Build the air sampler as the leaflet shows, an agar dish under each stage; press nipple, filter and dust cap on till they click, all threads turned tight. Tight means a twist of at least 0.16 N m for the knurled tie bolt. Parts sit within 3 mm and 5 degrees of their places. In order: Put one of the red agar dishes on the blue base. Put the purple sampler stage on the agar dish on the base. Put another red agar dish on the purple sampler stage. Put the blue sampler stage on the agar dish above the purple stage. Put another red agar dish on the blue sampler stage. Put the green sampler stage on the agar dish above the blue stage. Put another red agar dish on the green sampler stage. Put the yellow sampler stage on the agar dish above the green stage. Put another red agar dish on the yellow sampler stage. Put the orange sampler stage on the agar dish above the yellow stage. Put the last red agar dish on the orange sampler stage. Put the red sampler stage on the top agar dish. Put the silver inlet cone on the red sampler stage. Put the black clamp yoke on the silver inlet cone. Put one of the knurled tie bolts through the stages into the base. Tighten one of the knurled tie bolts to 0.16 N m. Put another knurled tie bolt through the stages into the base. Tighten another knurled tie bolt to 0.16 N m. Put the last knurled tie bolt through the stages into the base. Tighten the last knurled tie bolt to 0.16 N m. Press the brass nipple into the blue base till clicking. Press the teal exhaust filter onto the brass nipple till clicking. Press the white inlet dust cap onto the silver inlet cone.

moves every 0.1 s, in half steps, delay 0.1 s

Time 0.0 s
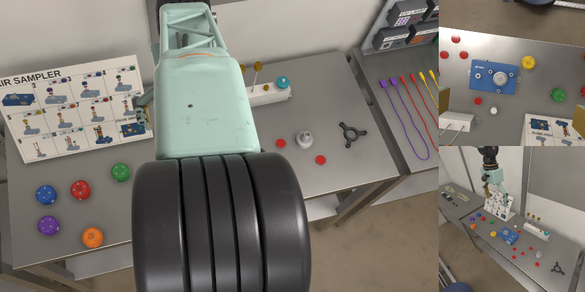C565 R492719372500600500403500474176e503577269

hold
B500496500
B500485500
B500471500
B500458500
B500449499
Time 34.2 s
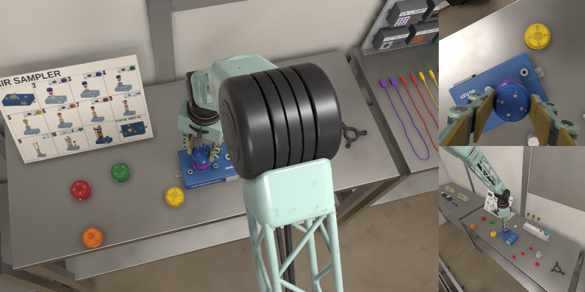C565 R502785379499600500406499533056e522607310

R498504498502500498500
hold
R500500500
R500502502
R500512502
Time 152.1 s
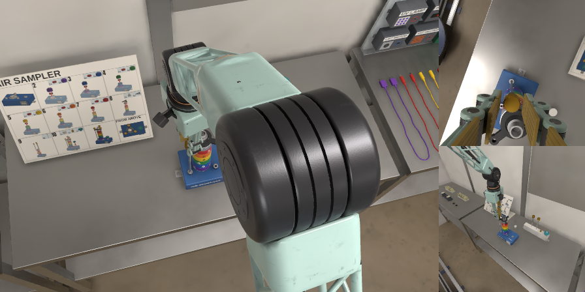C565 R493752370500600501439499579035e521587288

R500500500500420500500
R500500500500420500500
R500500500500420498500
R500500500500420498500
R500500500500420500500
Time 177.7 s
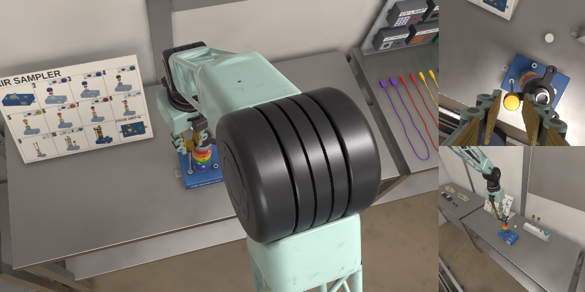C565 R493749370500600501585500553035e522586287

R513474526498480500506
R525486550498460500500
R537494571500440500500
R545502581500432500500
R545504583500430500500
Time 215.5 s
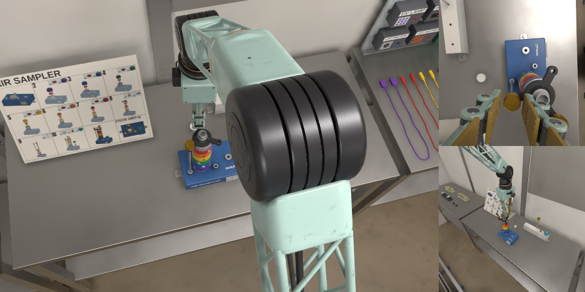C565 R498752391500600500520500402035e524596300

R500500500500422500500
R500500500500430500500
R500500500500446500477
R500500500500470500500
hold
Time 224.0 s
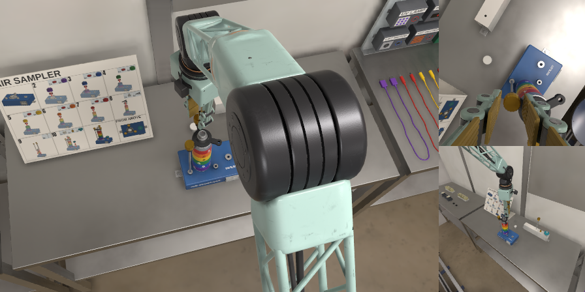C565 R499752391500600500568500426030e524596300

hold
hold
R500500500500516500500
R500500500500538500500
R500500500500558500500
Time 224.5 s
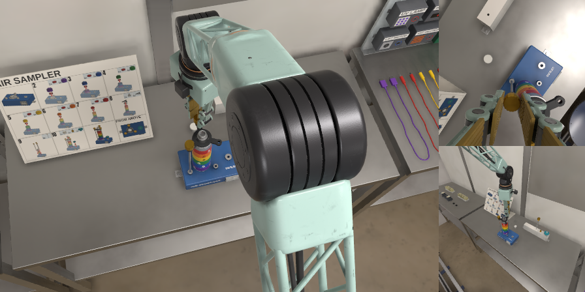C565 R499752391500600500559500419026e524596300

R500500500500572500500
R500500500500578500500
R500500500500580500500
R500500500500580500500
R500500500500580500500
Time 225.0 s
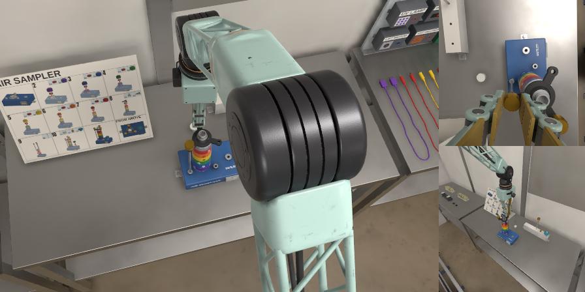C565 R499752391500600500491500400026e524596300

R500500500500580500500
R500500500500580500500
R500500500500582500500
R500500500500580500500
R500500500500580500500
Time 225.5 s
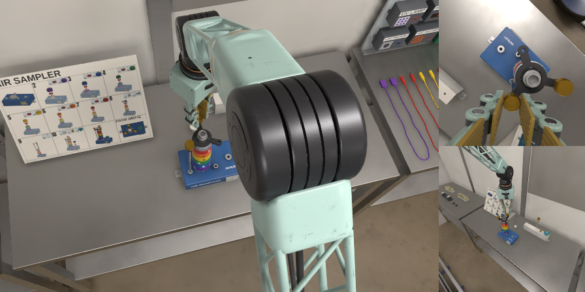C565 R499752391500600500425500434026e524597300

R500500500500580500500
R500500500500580500500
R500500500500582500500
R500500500500582500500
R500500500500580500500
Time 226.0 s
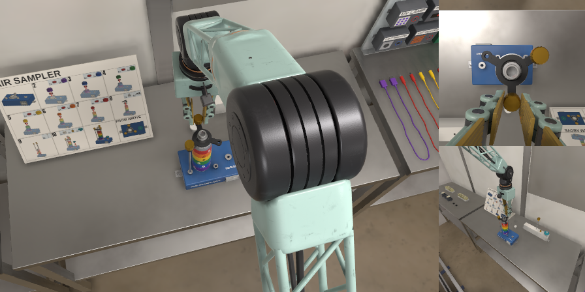C565 R499752391500600500400500504026e524596300

R500500500500580500500
R500500500500580500500
R500500500500580500500
R500500500500580500500
R500500500500580500500
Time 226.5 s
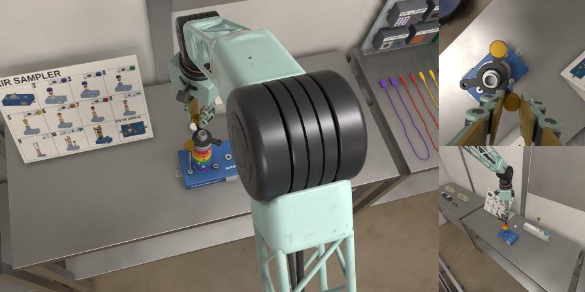C565 R499752391500600500430500571026e524596300

R500500500500580500500
R500500500500580500500
R500500500500580500500
R500500500500580500500
R500500500500574500500
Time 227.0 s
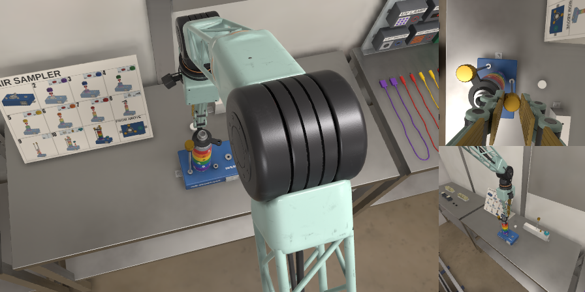C565 R499752391500600500497500600026e524596300

R500498500500562500500
R500498500500554500500
R500498500500552500500
R500498500500552500500
R500498500500554500500
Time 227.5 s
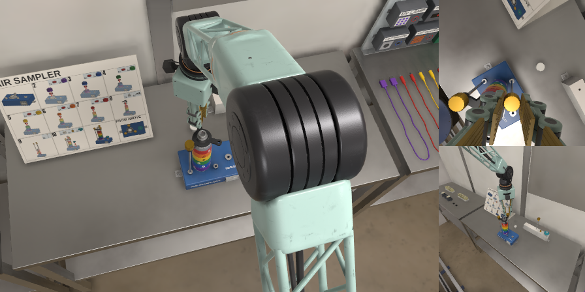C565 R499752391500600500548500588026e524596300

R500500500500554500500
R500500500500554500500
R500500500500554500500
R500500500502554500500
R500500500502540500500
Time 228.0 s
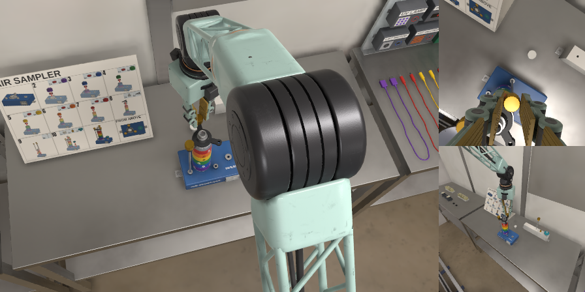C565 R499752391501600501584499555026e523596300

hold
hold
hold
R500500500502502502510
R500500500500502500509
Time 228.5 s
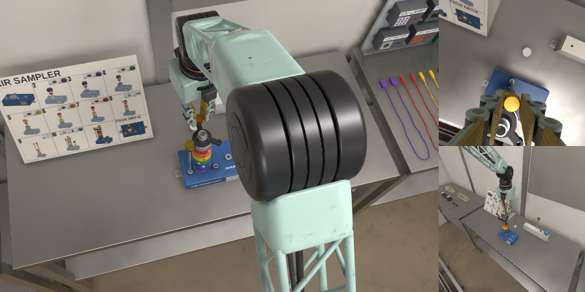C565 R499752391500600500588500548026e524596300

hold
hold
hold
hold
R500500500
hold
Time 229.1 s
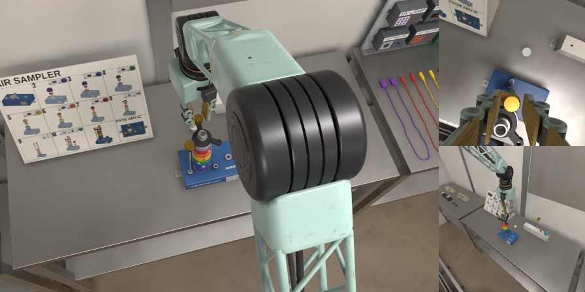C565 R499752391500600500588500548035e524597300

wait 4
R500502500
hold
hold
hold
R500484500
R500470502500498500500
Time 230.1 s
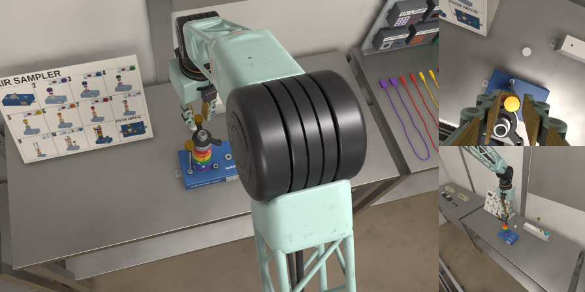C565 R499752391500600500588500548035e524596299

R505466505500490500500
R513474514500478500506
R523486528500458500500
R533494539500440500500
R538502544498430500500
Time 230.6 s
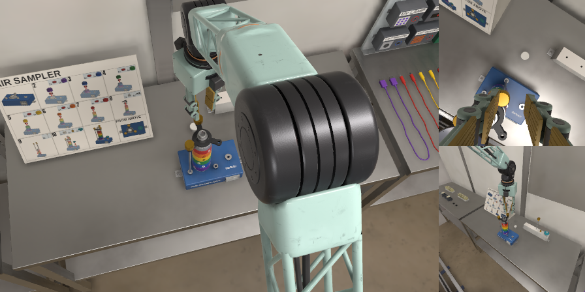C565 R503745396500600500570500572041e527596300

R539502548500430500500
R541500546502430500500
R538502544502430500500
R538502544502430500500
R539502546502430500500
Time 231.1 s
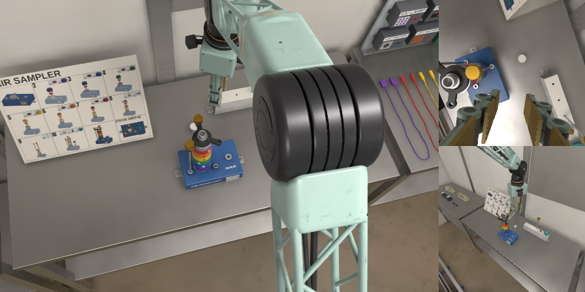C565 R514746408499600499511501599041e533603308

R539502546502430500500
R539500546502430498500
R539502546502430498500
R539502546502430500500
R541502546502430500500
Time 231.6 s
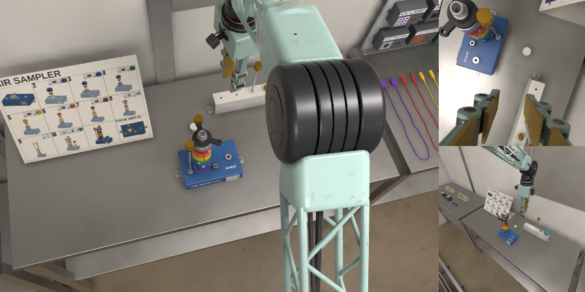C565 R524746421500600499447501585041e538611316

R539502546502430500500
R536502544502430500500
R539502546504430499500
R539502548504430499500
R539502546502430500500
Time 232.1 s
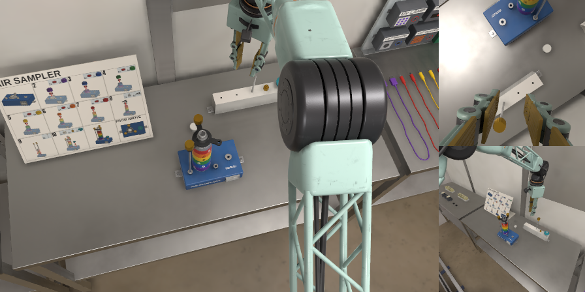C565 R534746433500600499406500535041e543620324

R539502546502430500500
R538506544502432500500
R531514537502442500500
R526524530502454500500
R515530518502474500500
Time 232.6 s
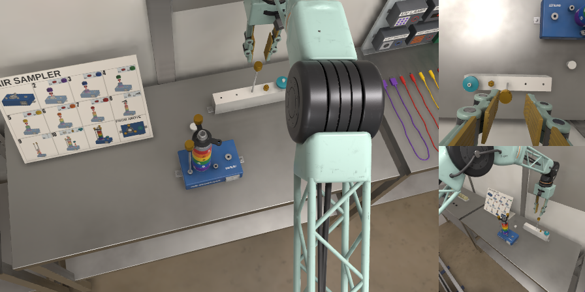C565 R543749444500600499402499478041e548631331

R505528505
R498516500
hold
hold
hold
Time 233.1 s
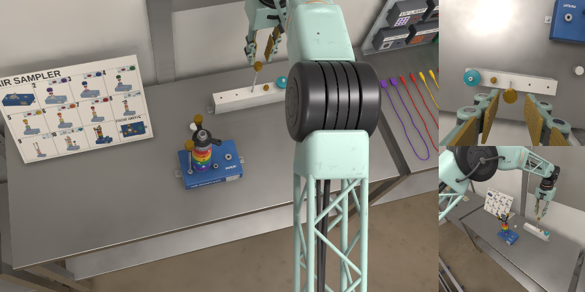C565 R544753444500600500403500475041e548633332

R502512502
R502526502
R502540502
R502544502
R502534502
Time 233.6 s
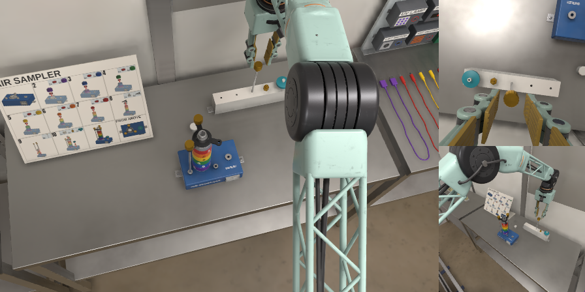C565 R544760445500600499403500475041e549636334

R500522500
R500508498
hold
hold
hold
R500500500500500500471
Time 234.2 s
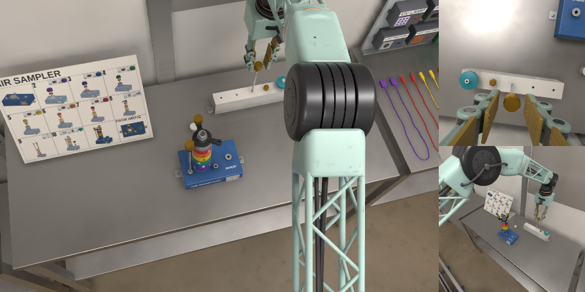C565 R544763445500600500403500475041e549637334

hold
hold
hold
hold
hold
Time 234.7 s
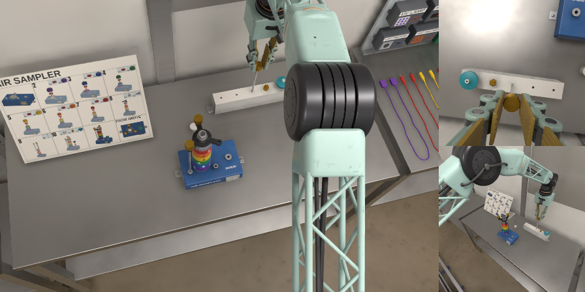C565 R544763445500600500403500475026e549637334

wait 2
R500484500
R500464500
R500432500
R500408500
R498396500
R497396496500494500500
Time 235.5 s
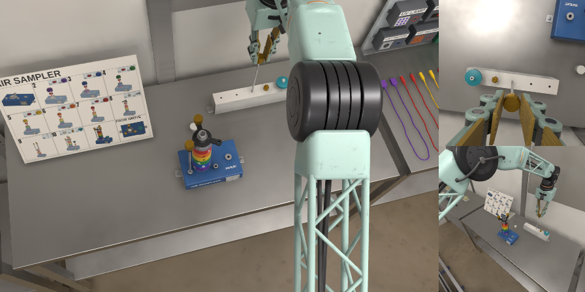C565 R544747445500600501403500475026e549629330

R490412477500472500500
R481428459498450500500
R474448446498438498500
R473462442498432498500
R473470440498430498500
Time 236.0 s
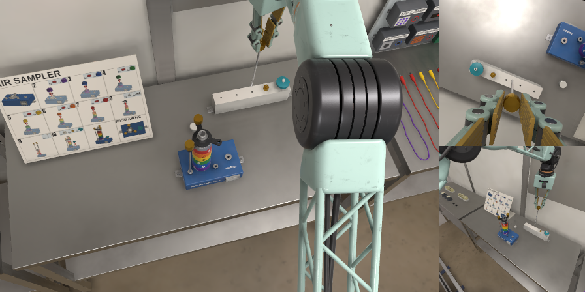C565 R540728436500600501420501440026e546613319

R473470440498432500500
R473470442496430501500
R473468442496430501500
R473470442496432499500
R473470440496432499500
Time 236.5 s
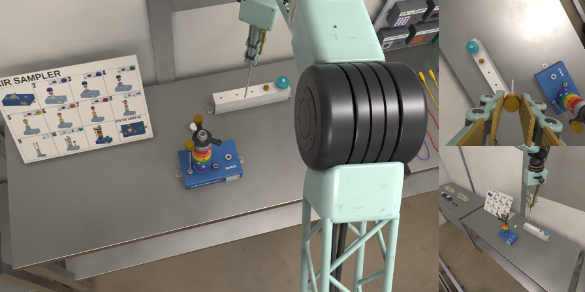C565 R533720420500600501473501404026e543598305

R471470440498430500500
R473470442496430501500
R475468441496430501500
R473470442496430501500
R471470440498432500500
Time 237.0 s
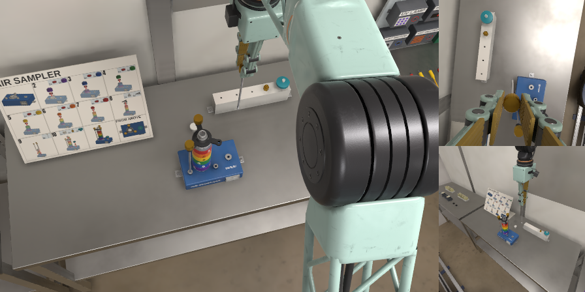C565 R526712404500600501538501407026e540586291

R472470442498432500500
R473468442496430499500
R473468442496430499500
R473470440496430501500
R473470442498432500500
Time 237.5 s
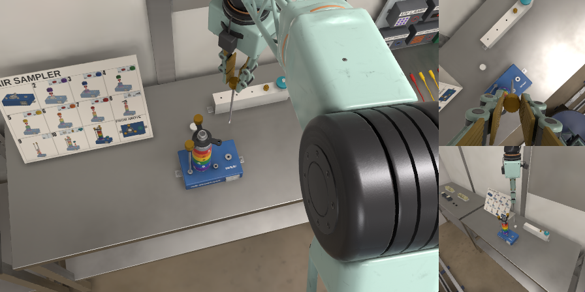C565 R518705388500600501586500450026e538577277

R476474447498438500500
R478482453496446501500
R487496470496464501500
R494508487496482501500
hold
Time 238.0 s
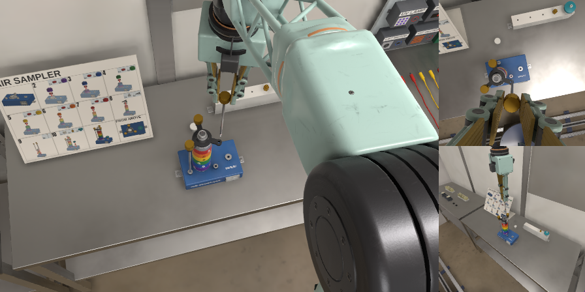C565 R513700376500600501600500494026e537572269

hold
hold
hold
R500504498
R497508496
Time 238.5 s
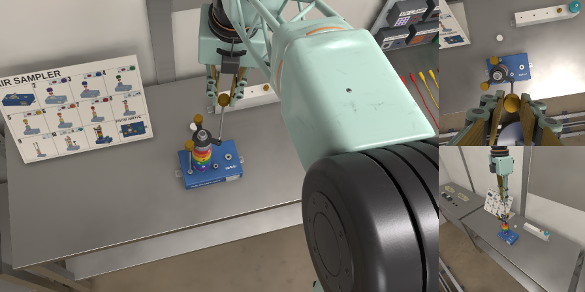C565 R513701376500600500600500496026e537572270

R497512496
R498514498
R500514500
R500514500
R500514500
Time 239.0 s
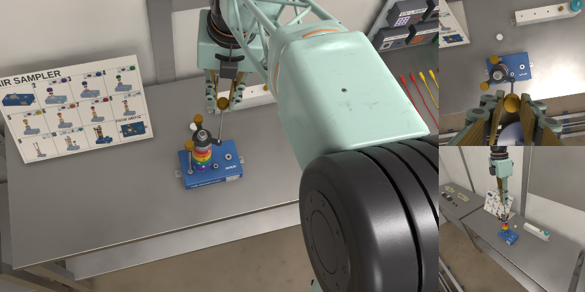C565 R513705376500600500600500496026e536573271

R500512500
hold
hold
hold
R500512500
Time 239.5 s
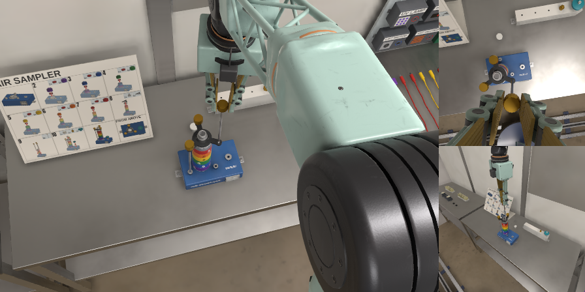C565 R513707376500600500600500495026e536573271

R500530500
R500554500
R500570500
R500580502
R500584502
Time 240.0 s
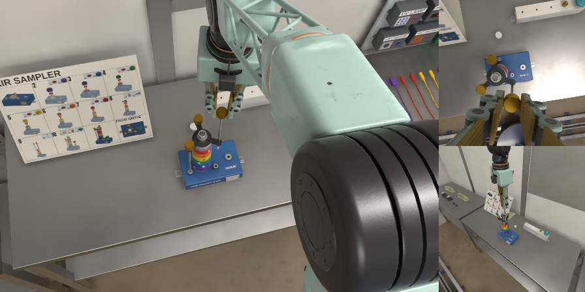C565 R513720376500600499600500495026e535577278

R502584500
R502582500
R500576502
R500568502500500502500
R500548500
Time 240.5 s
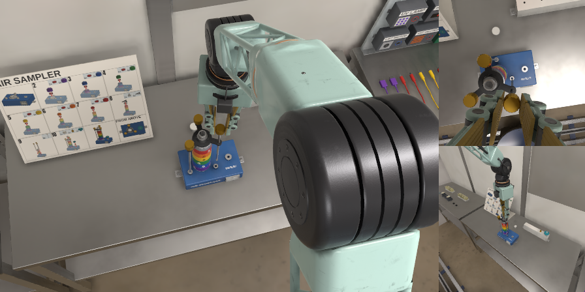C565 R513742376500600499600500495026e533584288

R502530498
hold
R502500500
hold
hold
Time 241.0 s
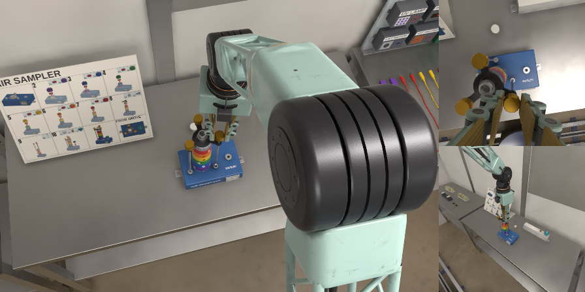C565 R513748376499600499600501496026e533586289

R500504500
R500506498
R500512498
R500514498
R500516500
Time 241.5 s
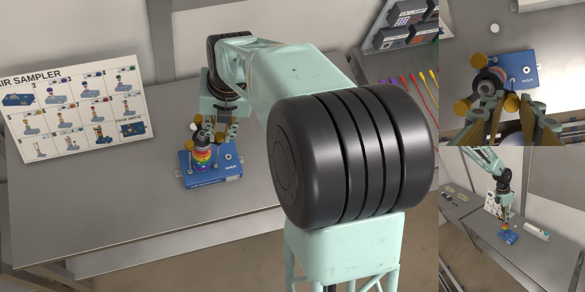C565 R513750376499600499600501495026e533587290

R500514500
hold
hold
R500502500500524500500
R500502500500548500500
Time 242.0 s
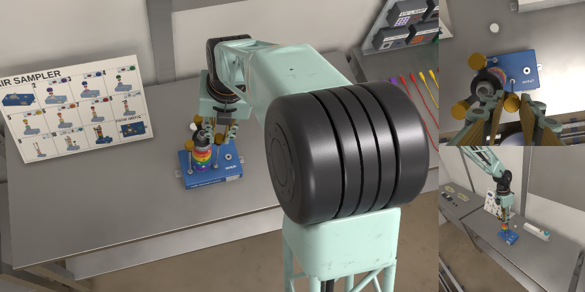C565 R513752376499600500599501489026e532587291

R500502500500566500500
R500502500500576500500
R500502500500582498500
R500502500500582498500
R500502500500582498500
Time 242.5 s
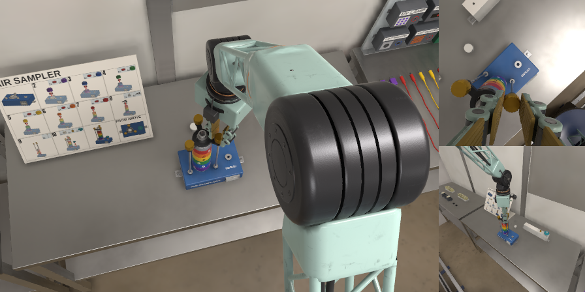C565 R513752376500600500569500427026e532587291

R500502500500582500500
R500502500500582500500
R500502500500582500500
R500502500500582500500
R500502500500580500500
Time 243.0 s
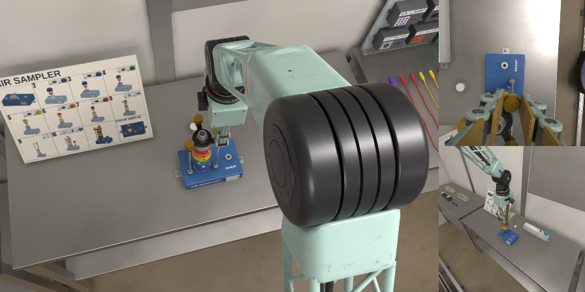C565 R513752376500600500499500400026e532587291

R500502500500580500500
R500502500500582500500
R500502500500582500500
R500502500500582500500
R500502498500582502500
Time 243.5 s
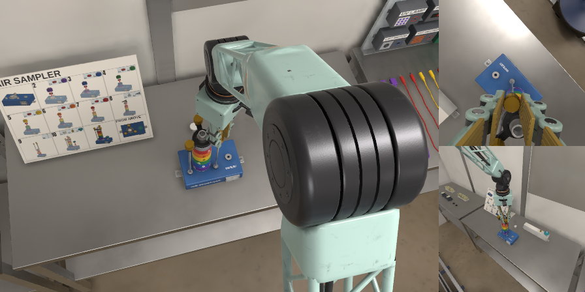C565 R513752376500600500430500429026e532587291

R500502498500580502500
R500502498500580500500
R500502500498582500500
R500502500498582500500
R500502500500580500500
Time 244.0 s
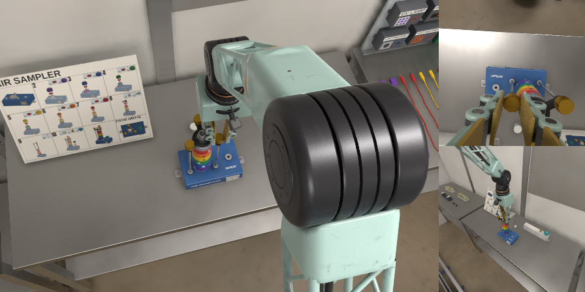C565 R513752376500600500400500497026e532587291

R498502500500582500500
R498502500500582502500
R498502500500582502500
R500502500500582500500
R498502500500582500500
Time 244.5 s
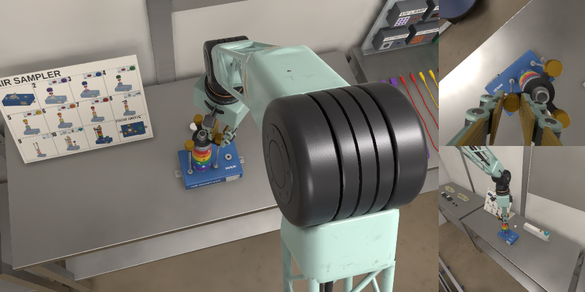C565 R513752376500600500426500568026e532587291

R498502500500580502500
R498502500500580502500
R500502500500582502500
R498502500500582500500
R498502500500582500500
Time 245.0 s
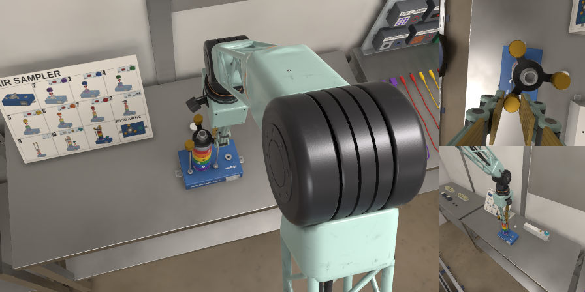C565 R513752376500600500494500600026e532587291

R498502500500582502500
R500502500500582502500
R500502502500580500500
R500502502500580500500
R500502500500580500500
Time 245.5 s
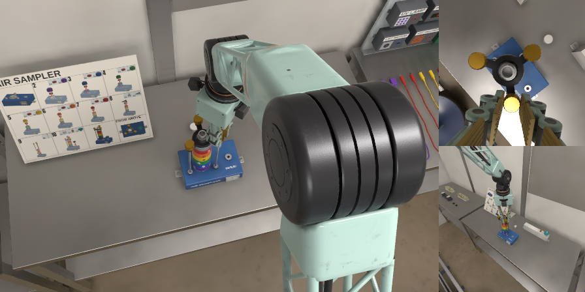C565 R513752376500600500564500577026e532587291

R500502500502572500500
R498502500502558500500
R500502500500534500500
hold
hold
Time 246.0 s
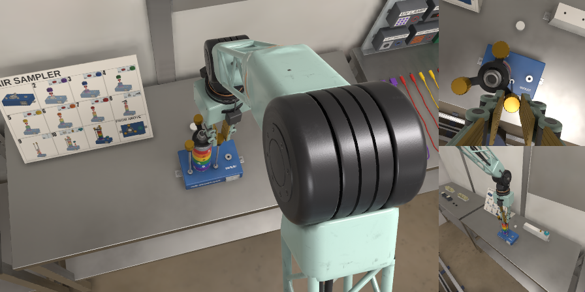C565 R513752376500600500591500542026e532587291

R500500500500500500500
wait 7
R500500500500500500510
R500500500500500500509
hold
hold
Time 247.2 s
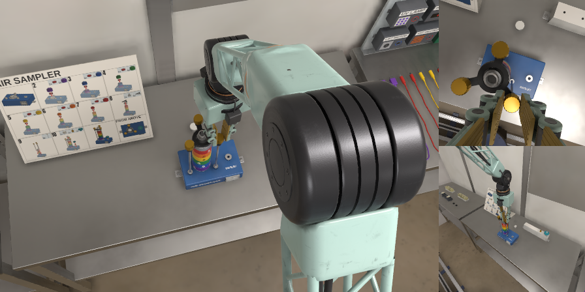C565 R513752376500600500591500542034e532587291

hold
R500502500500484500500
R500502500500462500500
R500502498500440500500
R500500498500428500500
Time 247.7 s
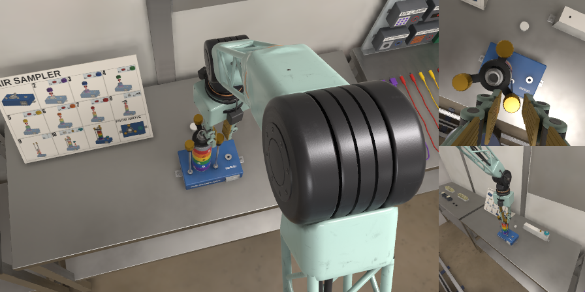C565 R513752376500600500581500558035e532587291

R500500500500422500500
R500500502500418500500
R500500500500418500500
R500500500500420500500
R500500500500420500500
